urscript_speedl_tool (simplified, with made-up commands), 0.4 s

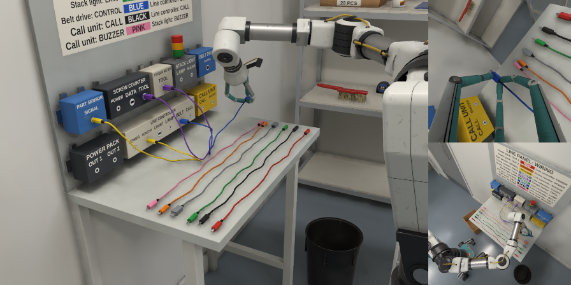R 95 484 1444, 24 76 61, -28 65 -71, 15, tips 0 -24 200, 7 4 198, -8 4 198. Base. Camera 584, -2 41 91, 100 4 0

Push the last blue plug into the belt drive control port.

speedl(in_tool([-0.006, -0.044, -0.053, 0.02, -0.44, -0.52]), a=5)
rq_move(239)
set_thumb([0.000, 0.000, 0.000])
set_index([0.000, 0.000, 0.000])
set_middle([0.000, 0.000, 0.000])
set_base([0.000, 0.000, 0.000])
